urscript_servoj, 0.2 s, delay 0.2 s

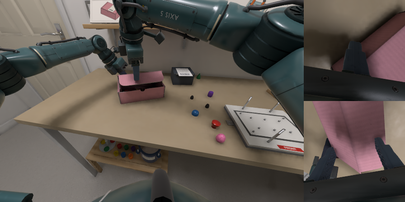R joints 116 -4 -87 63 -83 90 -40, 511 103 152, 33 10 -94, -89 -30 -34, 70. L joints 106 35 -103 63 122 -68 0, 632 178 52, 24 -45 -86, -45 -84 31, 0. Torso joints 148. Base. Camera 115 6 309, 78 5 -62, 7 -100 0
servoj([2.0167, -0.0711, -1.5159, 1.1013, -1.4525, 1.5670, -0.6947]) # right
rq_move(92) # right
servoj([1.8534, 0.6070, -1.8017, 1.1005, 2.1239, -1.1857, -0.0069]) # left
rq_move(255) # left
set_torso([0.148])
set_base([0.000, 0.000, 0.0000])

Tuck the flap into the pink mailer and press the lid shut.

servoj([1.9930, -0.0356, -1.5519, 1.2061, -1.5314, 1.4753, -0.6292]) # right
rq_move(98) # right
servoj([1.8605, 0.6078, -1.8164, 1.1061, 2.1336, -1.1801, -0.0084]) # left
rq_move(254) # left
